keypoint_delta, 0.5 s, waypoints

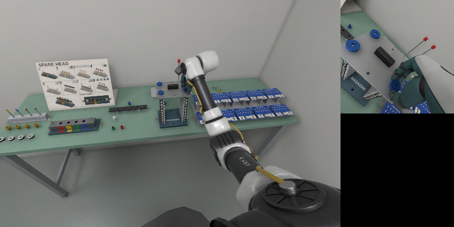R 83 470 628, -1 100 0, -34 0 94, 21, tips 15 29 124, 24 64 125, 6 65 125, -9 40 59, -21 40 54. Base. Head -28 45. Camera 713, 0 71 70, 100 0 0

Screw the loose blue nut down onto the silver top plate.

R500500500471500518531500481t502511497i498492497m500492497r499501498l500501499 B500500500
